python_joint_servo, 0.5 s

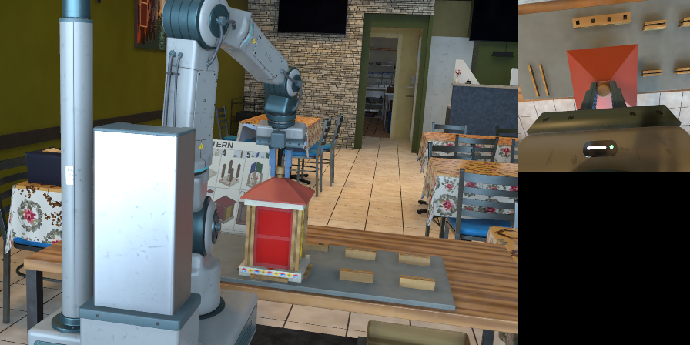R joints -6 -9 -26 122 1 53 -20, 405 -126 258, 24 0 -97, -2 -100 0, 23. Torso joints 491. Base. Camera -994 -339 504, 97 18 -17, 20 -98 5
arm.servo_j([-0.104, -0.165, -0.455, 2.136, 0.013, 0.927, -0.343])
arm.gripper.move(0.023)
torso.move(0.491)
base.move(0.000, 0.000, 0.000)

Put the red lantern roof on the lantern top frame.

arm.servo_j([-0.104, -0.165, -0.454, 2.138, 0.013, 0.923, -0.343])
arm.gripper.move(0.040)
